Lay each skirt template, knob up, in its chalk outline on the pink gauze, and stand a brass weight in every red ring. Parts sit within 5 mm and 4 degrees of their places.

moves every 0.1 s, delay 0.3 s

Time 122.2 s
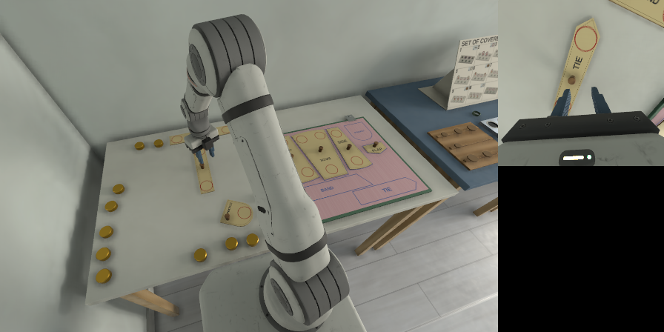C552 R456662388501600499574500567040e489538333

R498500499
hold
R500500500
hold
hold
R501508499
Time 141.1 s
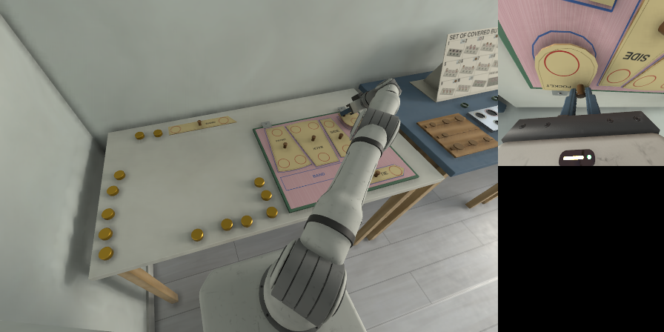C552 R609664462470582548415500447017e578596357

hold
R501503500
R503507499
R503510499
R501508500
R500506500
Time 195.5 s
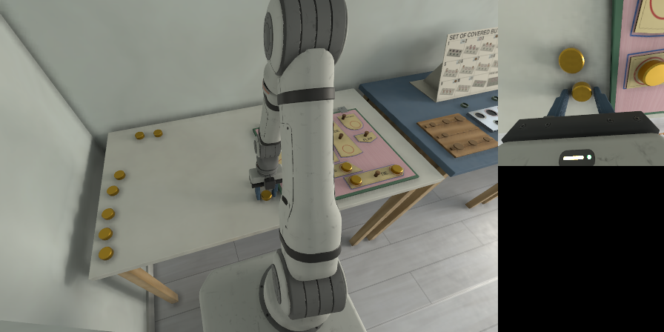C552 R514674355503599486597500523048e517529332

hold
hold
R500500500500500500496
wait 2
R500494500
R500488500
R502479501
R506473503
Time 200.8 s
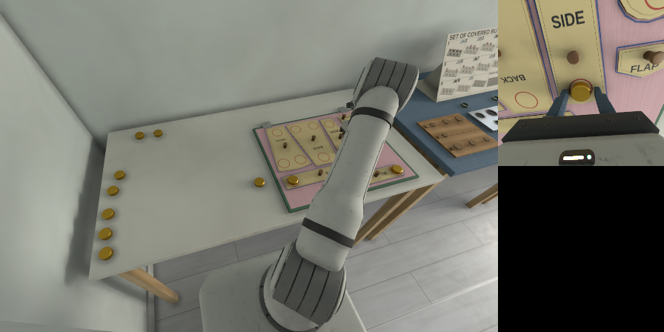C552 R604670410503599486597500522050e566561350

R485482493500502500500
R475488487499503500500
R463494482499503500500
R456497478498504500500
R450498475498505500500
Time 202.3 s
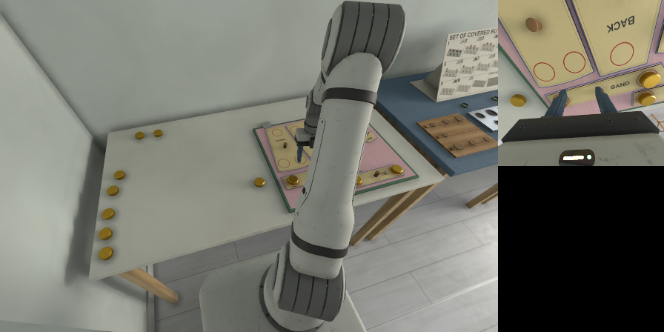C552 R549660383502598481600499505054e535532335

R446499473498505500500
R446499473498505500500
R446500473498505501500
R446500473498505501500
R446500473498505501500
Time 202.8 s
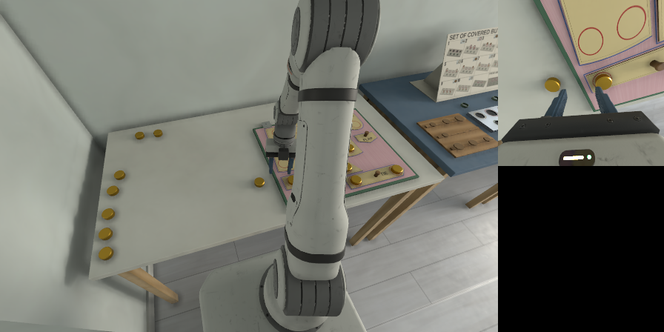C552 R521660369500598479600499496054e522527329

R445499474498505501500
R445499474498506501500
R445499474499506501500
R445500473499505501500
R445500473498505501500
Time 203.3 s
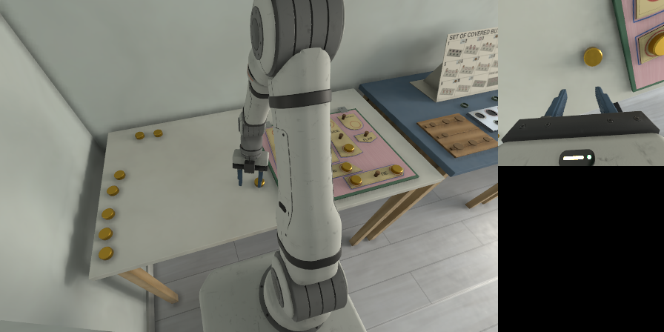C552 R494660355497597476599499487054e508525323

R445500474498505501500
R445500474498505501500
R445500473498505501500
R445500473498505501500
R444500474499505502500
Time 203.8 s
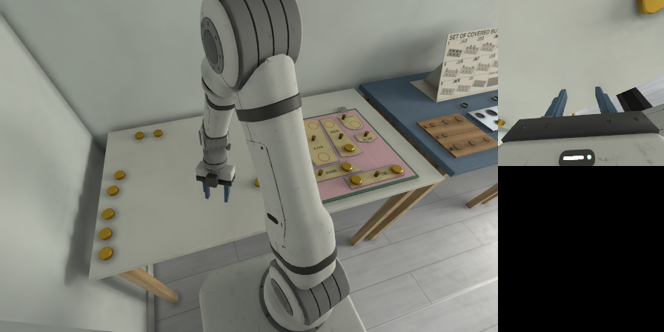C552 R467660342495596474598499478054e494525317

R444500474499505502500
R445500474498505501500
R445500473498505501500
R444500473498506501500
R444500473498506502500
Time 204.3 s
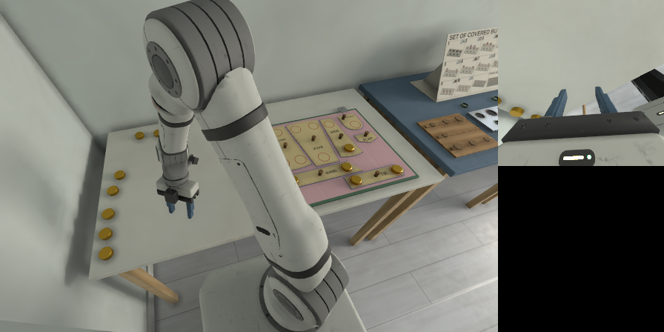C552 R440660328492596473595500470054e481528310

R444500474498505502500
R444500474499505502500
R445500474499505501500
R451502477499504501500
R458504481498504501500
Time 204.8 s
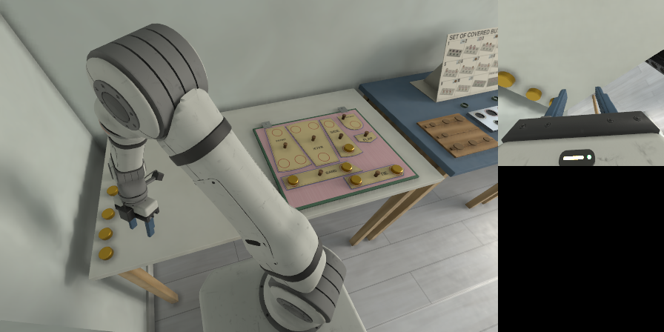C552 R412660315488595471592499461054e468534303

R469505486
R478505490499502501500
R487504494
R494503498500501501500
R497501500
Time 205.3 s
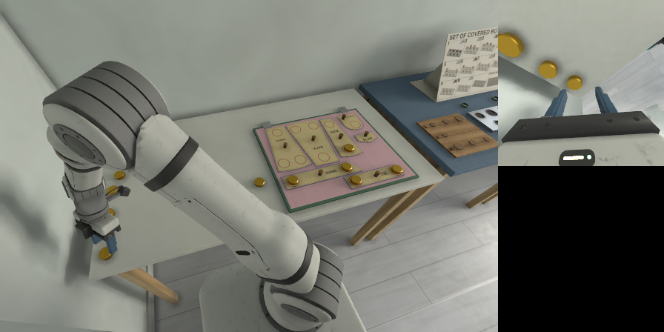C552 R392662304486594470590499456054e458540299

hold
hold
hold
R500508500
R499517501
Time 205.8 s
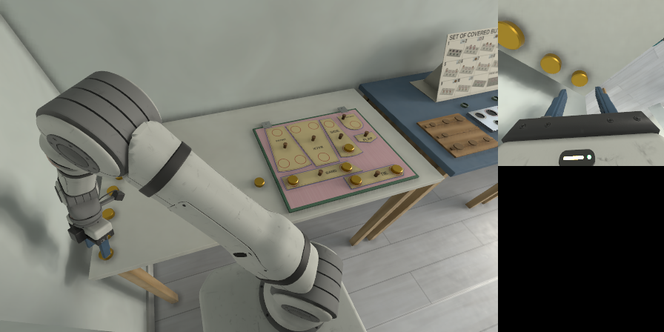C552 R389663303485594470589500455054e457541299

R499523501
R499521501500500500494
R500515500
R500509500
R500504500
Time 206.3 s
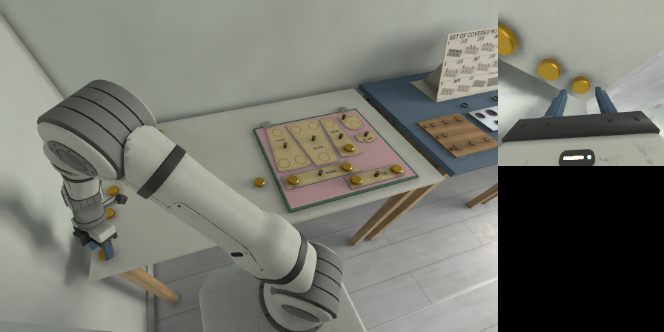C552 R389671304485594470589500455052e453546300

R500501500
hold
R500500500500500500485
hold
hold
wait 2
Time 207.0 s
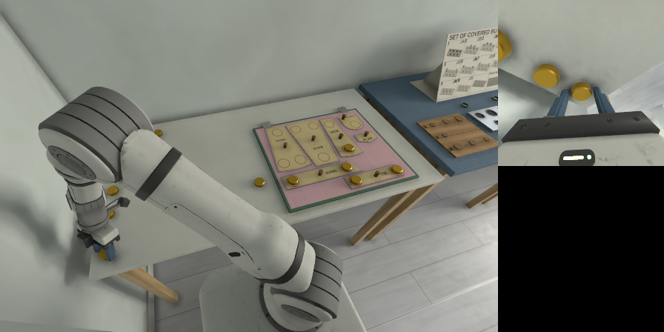C552 R388673304485594470589500455048e452547301

hold
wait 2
R500494500
R500487500
R502478501
R506473503
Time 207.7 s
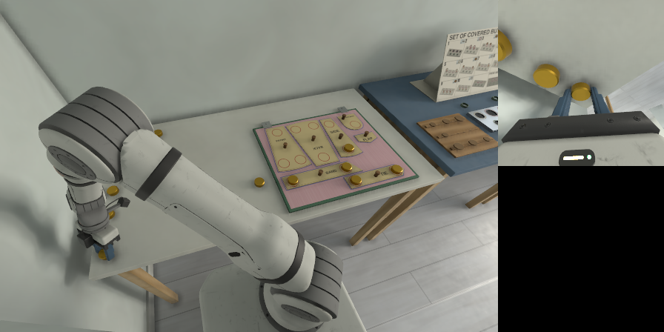C552 R389673304485594470589500455037e452547301

R515474508
R524479513
R535486518
R543491522
R549495525
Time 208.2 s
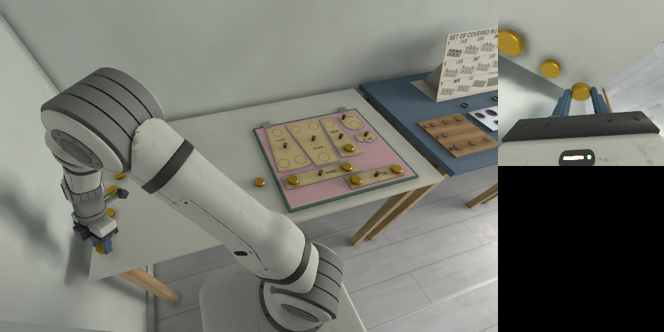C552 R394662307484594470589500454037e460539300

R551498526
R552499527
R552499527
R553499527
R552500527
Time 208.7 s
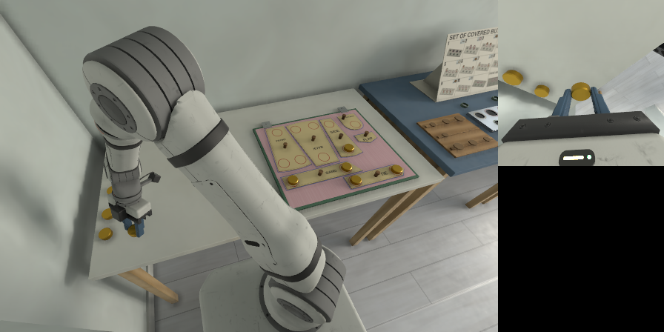C552 R418659319484594469589500454037e473531306

R552500527
R552500527
R553500528
R553500528
R552500528
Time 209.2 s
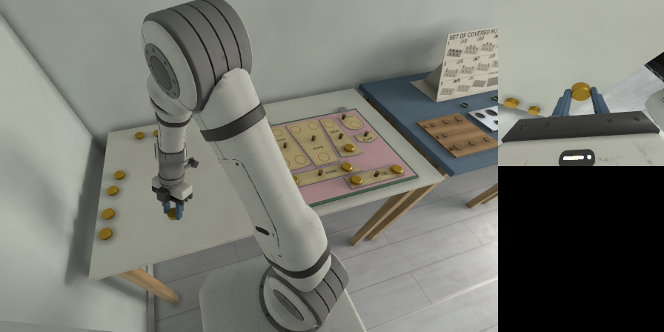C552 R444659332484594469589500454037e487527314

R552499527
R552499527500500500500
R553500527
R553500528
R553500528
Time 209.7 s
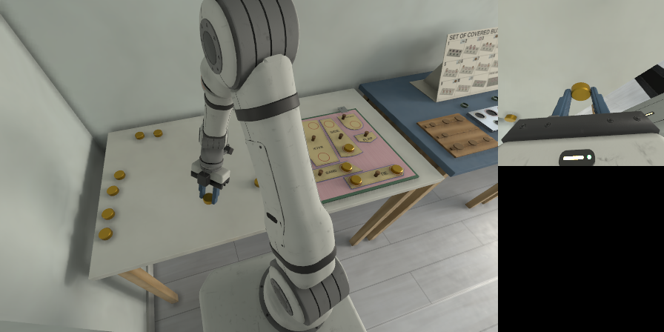C552 R470659346484594469589500454037e501525321

R552500528
R552500528
R552500528
R553500528
R553500528
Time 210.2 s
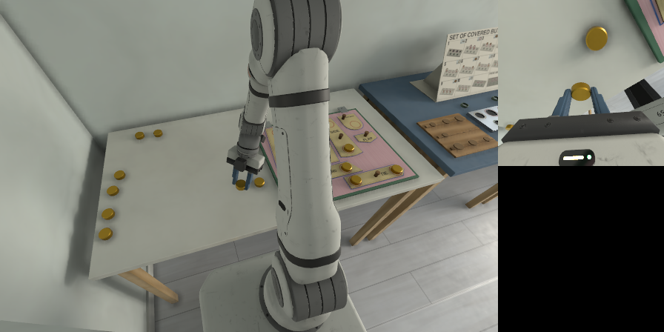C552 R497659359484594469589500454037e515527328

R553501528
R553501528
R553501528
R553500528
R553500528
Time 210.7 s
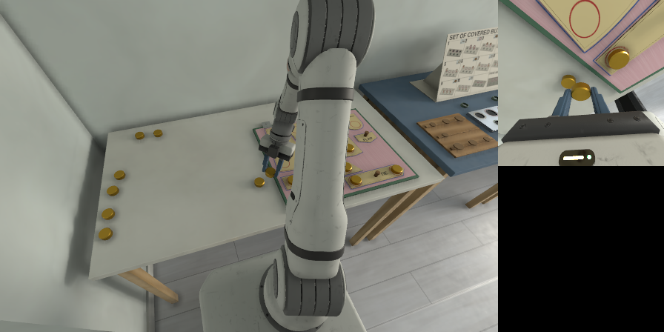C552 R523659373484594469589500454037e529531335

R552500528
R552500528
R553500527
R552501527
R547503524
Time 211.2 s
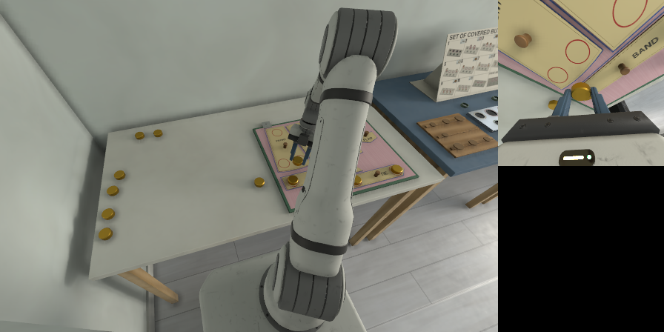C552 R549659386484594469589500454037e542539342

R541505521501499500500
R531507516
R522509512
R513511507
R507511503
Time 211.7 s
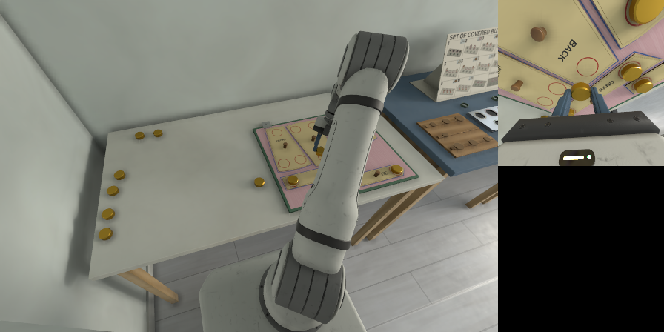C552 R571661397484594470589500455037e554550348

R503508501
R500504501
hold
R499500500
hold
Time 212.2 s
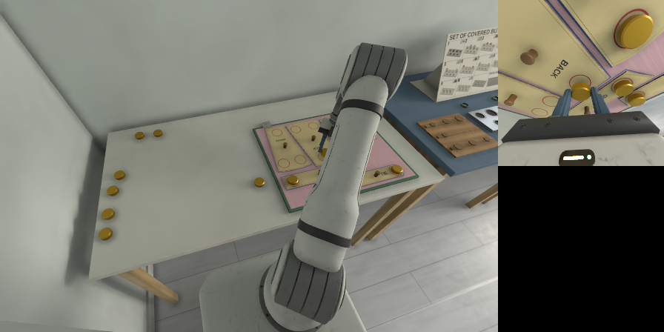C552 R575666400485594470589500455037e557554350

hold
R500503499
R500506499
R500508499
R499507500
R499505500
R500504500500500500513
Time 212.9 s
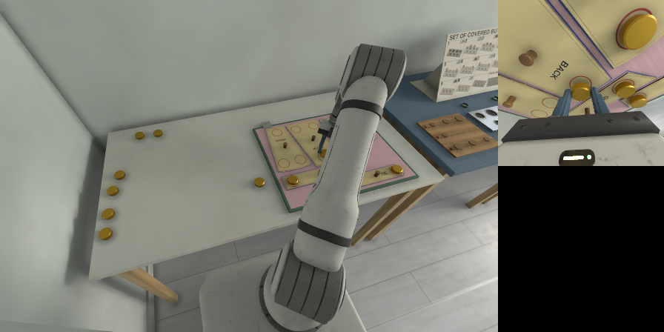C552 R575667399485594470589500455037e557555351

hold
hold
hold
hold
hold
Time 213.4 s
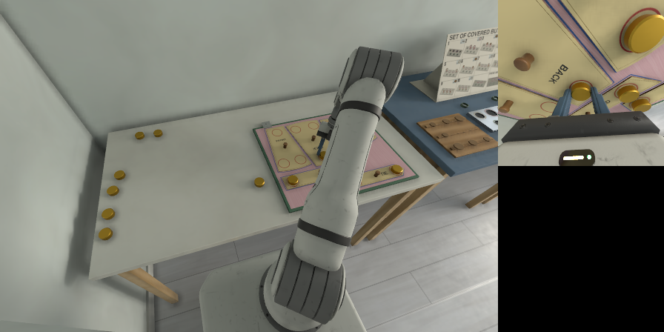C552 R575670399485594470589500455044e557556351

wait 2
R500494500
R499488500
R497482499
R494481497501499500504
R486483494502497499500
R477488489503494498500
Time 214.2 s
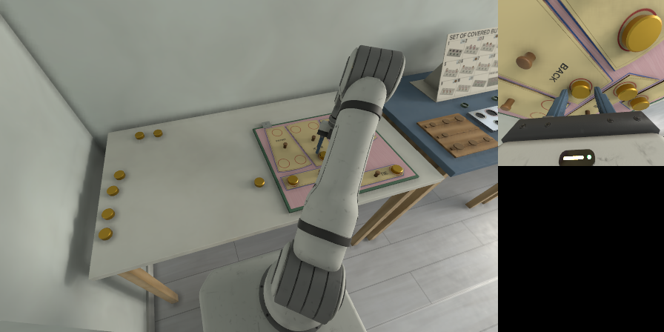C552 R575667399485594470589500455050e556554350

R466493485504492498500
R459497482506491498500
R454499479507490498500
R452499477507489498500
R451499477507489498500
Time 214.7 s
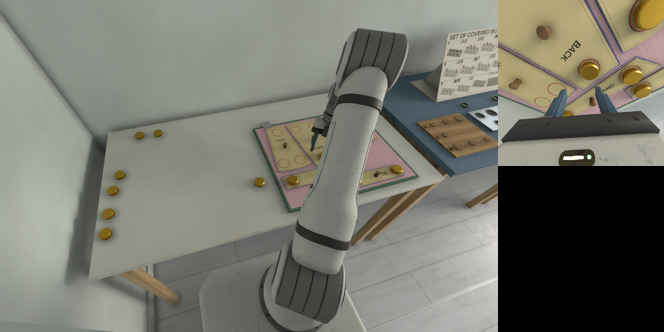C552 R564661395489596474593500463054e547543344

R451499478507489498500
R450499478507489499500
R450499477507489499500
R450499477507489500500
R451499478507489500500
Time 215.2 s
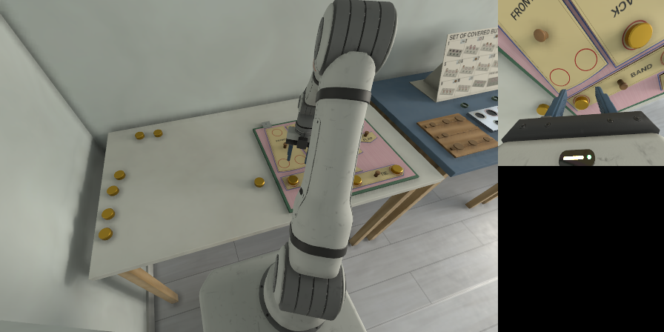C552 R539661384497599485598500481054e532531334

R457502480506490500500
R464504483505492500500
R473506488504494501500
R481506492503496501500
R489505495
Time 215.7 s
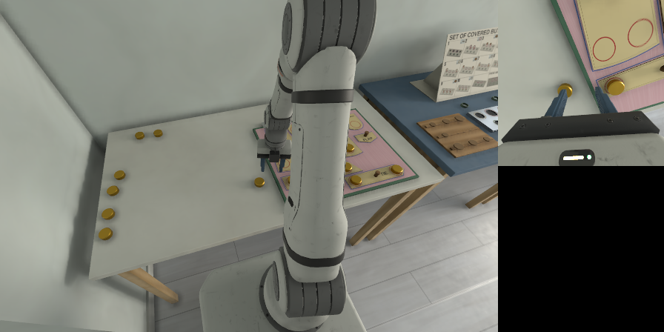C551 R516661373501600496600499500054e519525325

R494503497500499500500
hold
hold
hold
R500509499
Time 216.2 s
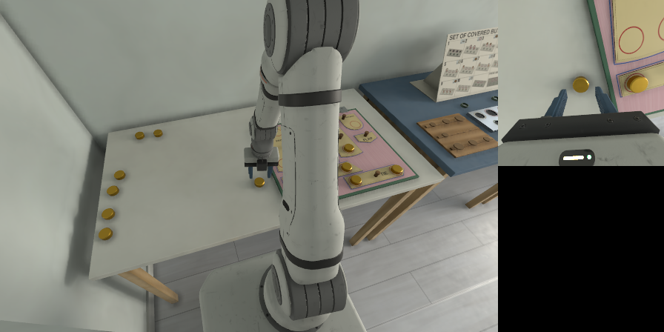C552 R508664370500600500600500505054e516525325

R499519499
R499524499
R499522499500500500494
R500516499
R500510499
R500504500
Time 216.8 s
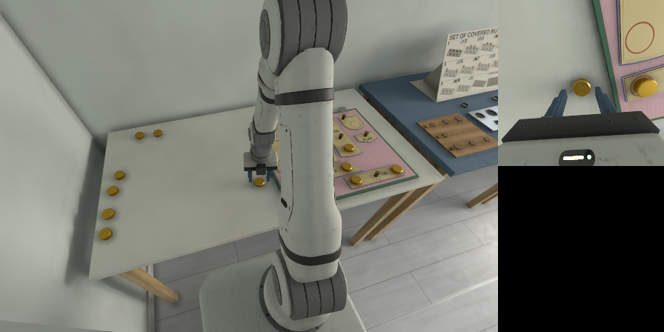C552 R508671369500600500600500505054e515529331

hold
hold
R500500500500500500486
hold
hold
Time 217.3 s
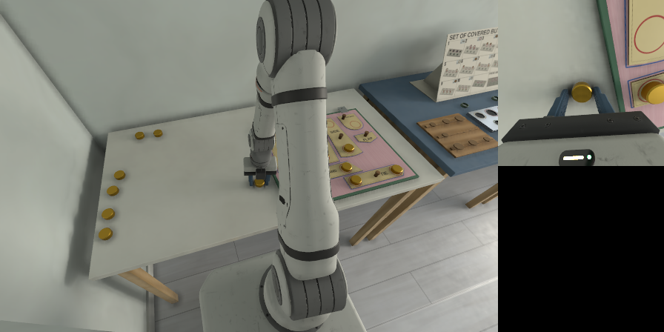C552 R508674369500600500600500505048e514531334

hold
hold
R500500500500500500496
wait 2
R500494500
R500487501
R502478502
R506473505
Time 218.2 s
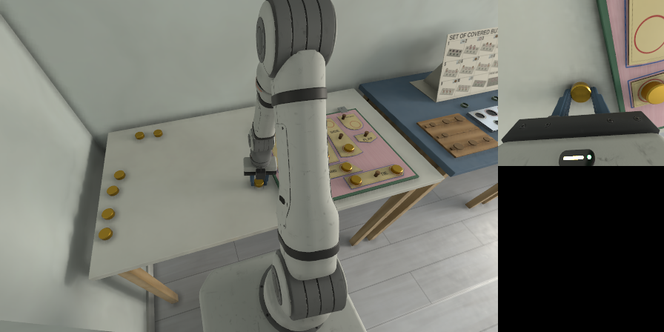C552 R508674369500600500600500505037e514531333

R513474512
R522479519
R531486528
R538492533
R539498534
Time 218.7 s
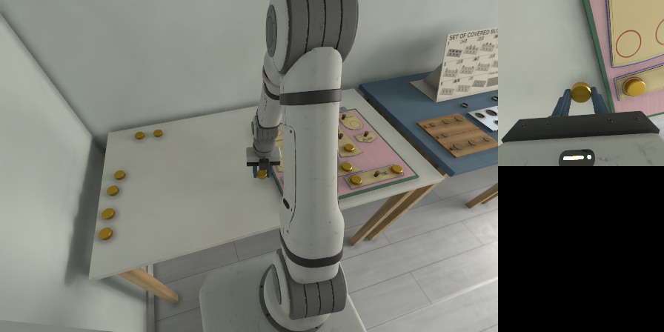C551 R513663373500600500600500505037e519525326

R536503531501500500500
R527507524
R520510517
R511511510
R506511506
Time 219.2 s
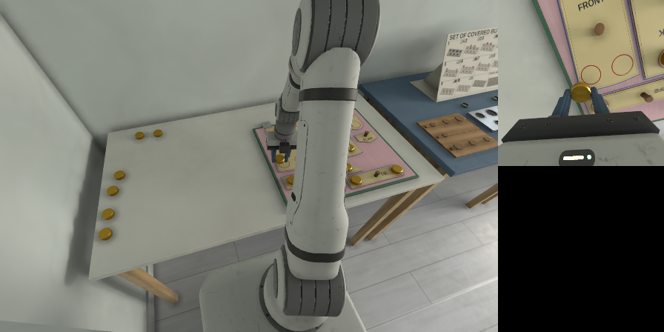C552 R530662389499600500600501505037e528530333

R502508502
R501504500
hold
R500500499
hold
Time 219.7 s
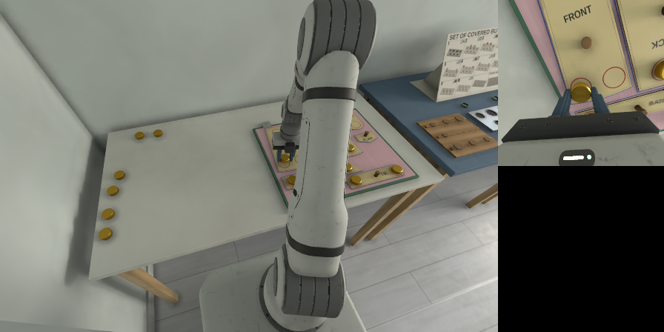C552 R534667392500600500600500505037e530534338

hold
R500503498
R500506496
R500508496
R500507498
R500505499
R500504500500500500513
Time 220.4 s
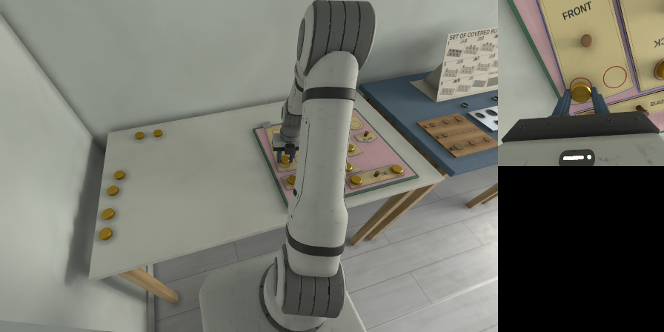C552 R534669391500600500600500505037e530535339

hold
hold
hold
hold
hold
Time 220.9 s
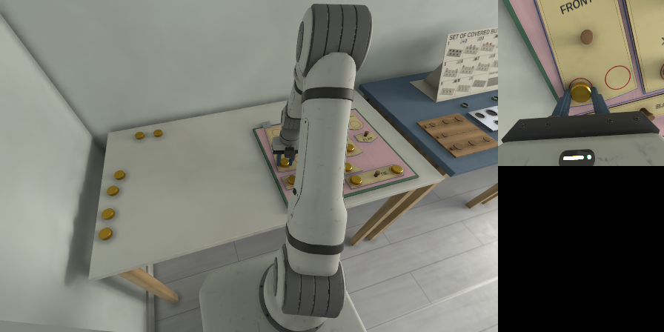C552 R534671390500600500600500505044e530536340

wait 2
R500493500
R500487500
R497480499500499500500
R493479497500498500504
R484482493501495500500
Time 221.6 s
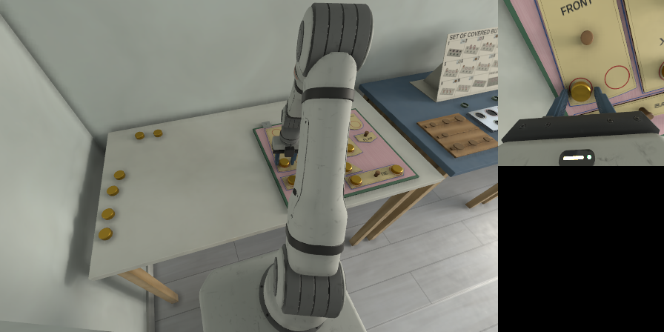C552 R534668390500600500600500505050e530534338

R475487487501492500500
R463493482501488500500
R455497479501485500500
R449500476501483501500
R446500474501482501500
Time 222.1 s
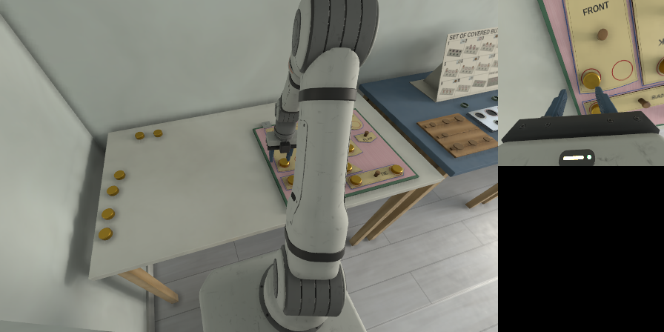C552 R524661386500600502599500516054e524528331

R445500473501482501500
R445500474501481501500
R445499474501482501500
R445499474501482501500
R445500474501482501500
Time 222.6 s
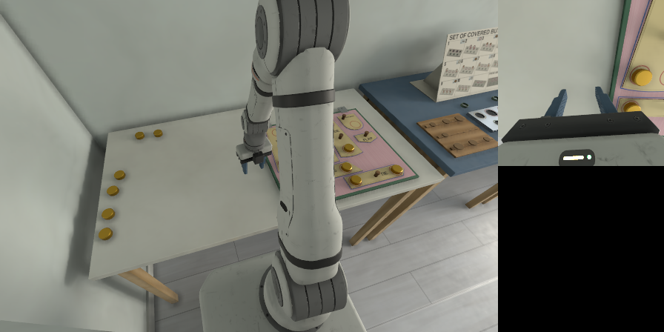C552 R497661373499600504589500546054e511525324

R445500474501481502500
R444500474500481502500
R444500474500482502500
R444500475500482502500
R445500474501482502500
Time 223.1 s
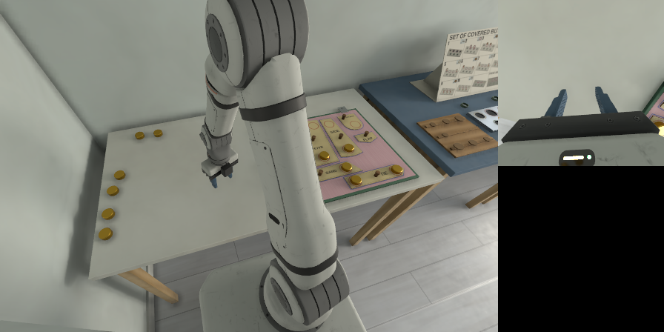C552 R469661360496600505570499571054e497524316

R445500474501482502500
R444500474500482502500
R444500475500482502500
R444500474500481502500
R445500474500481502500
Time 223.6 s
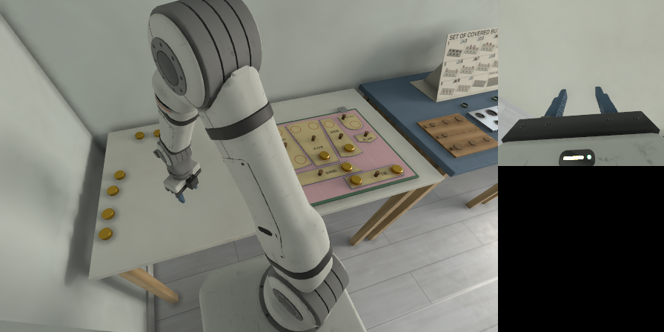C552 R442661347493600504544500590054e484526310

R445500474500482502500
R444501475500482502500
R444501474500482502500
R444500474499482502500
R446500475499482502500
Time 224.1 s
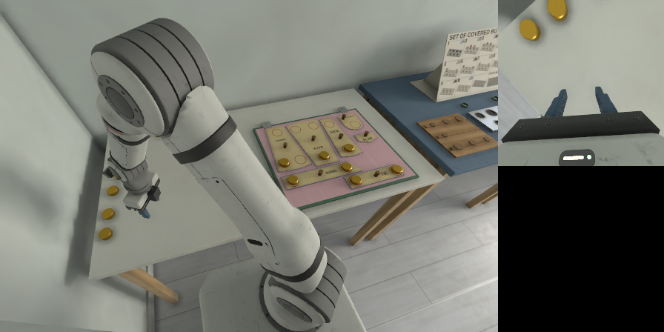C552 R414661334489599502514500599054e471532304

R452502477499484502500
R459504481500486502500
R470504486500490502500
R479504490500493501500
R488503495500496501500
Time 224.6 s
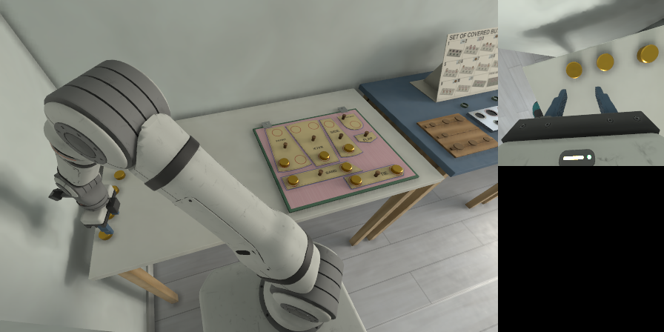C552 R389662322487599498484500599054e458540299

R494502497
R498501499
hold
hold
hold
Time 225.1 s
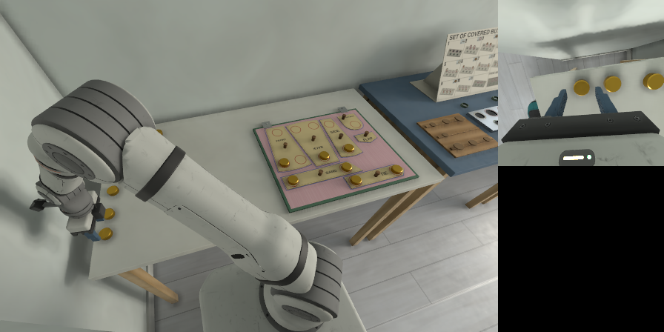C552 R382663319486599497477500597054e454543298

R501508501
R501518501
R501524501
R501522500500500500494
R501515500
R501509500
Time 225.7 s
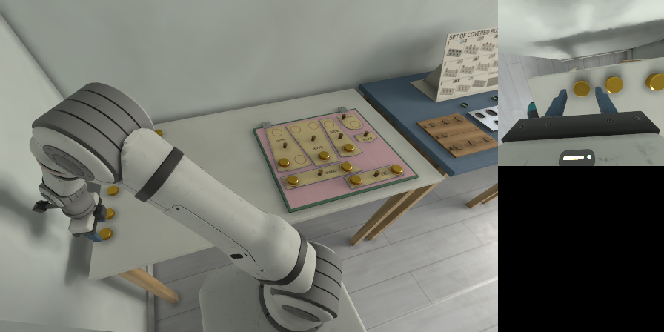C552 R382668320486599497478500597054e452546299

R500504500
hold
hold
R500499500500500500485
R500500500
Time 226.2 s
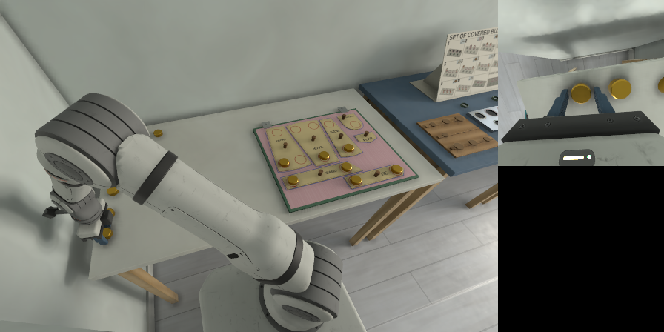C552 R383674320486599497478500597048e450549300

hold
hold
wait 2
R500494500
R500488500
R502478501
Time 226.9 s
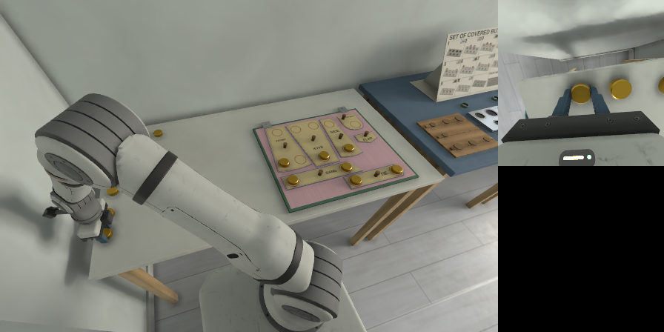C552 R383673320486599497478500597037e450549300

R506473503500502500500
R515473507500505500500
R525479512500509500500
R536486517500513499500
R543491521500516499500
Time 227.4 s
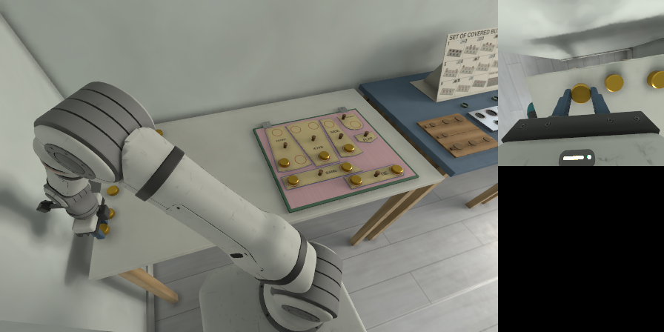C552 R385664321486599498481500598037e456542299

R549495522500518500500
R552497523500518500500
R553499524500519500500
R553499525500519499500
R553499524500519499500
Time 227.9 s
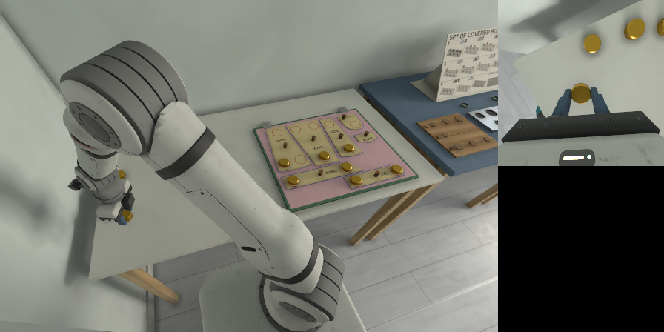C552 R407660331486599501508500600037e469532302

R553499524500519499500
R553499525500519500500
R553499525500519500500
R553499524500519499500
R553499524500519499500
